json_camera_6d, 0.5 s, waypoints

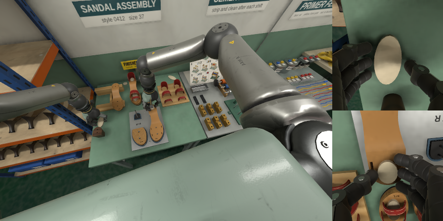R -94 -29 729, -2 53 84, -97 18 -14, 27, tips 0 -23 145, 23 18 146, 0 22 147, -23 18 147. L -457 73 766, -1 53 85, 99 -13 10, 46, tips 0 33 145, 23 -30 147, 0 -30 147, -23 -30 147. Base. Head -19 58. Camera 708, 0 -53 -85
{"right": {"position": [-0.094, -0.029, 0.729], "rotation": [0.231, 0.825, -0.515, -0.973, 0.183, -0.143], "gripper": 0.027, "thumb": [0.000, -0.023, 0.145], "index": [0.023, 0.018, 0.146], "middle": [0.000, 0.022, 0.147], "ring": [-0.023, 0.018, 0.147]}, "left": {"position": [-0.457, 0.073, 0.766], "rotation": [-0.163, -0.838, 0.521, 0.987, -0.131, 0.098], "gripper": 0.046, "thumb": [0.000, 0.033, 0.145], "index": [0.023, -0.030, 0.147], "middle": [0.000, -0.030, 0.147], "ring": [-0.023, -0.030, 0.147]}, "base": [0.000, 0.000, 0.000], "head": [-0.334, 1.013]}

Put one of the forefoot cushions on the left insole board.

{"right": {"position": [-0.101, -0.034, 0.719], "rotation": [0.230, 0.820, -0.524, -0.973, 0.185, -0.137], "gripper": 0.039, "thumb": [0.000, -0.031, 0.144], "index": [0.023, 0.027, 0.146], "middle": [0.000, 0.029, 0.146], "ring": [-0.023, 0.028, 0.147]}, "left": {"position": [-0.457, 0.074, 0.767], "rotation": [-0.163, -0.837, 0.523, 0.987, -0.129, 0.101], "gripper": 0.022, "thumb": [0.000, 0.025, 0.144], "index": [0.023, -0.024, 0.146], "middle": [0.000, -0.024, 0.146], "ring": [-0.023, -0.024, 0.146]}, "base": [0.000, 0.000, 0.000], "head": [-0.335, 1.013]}
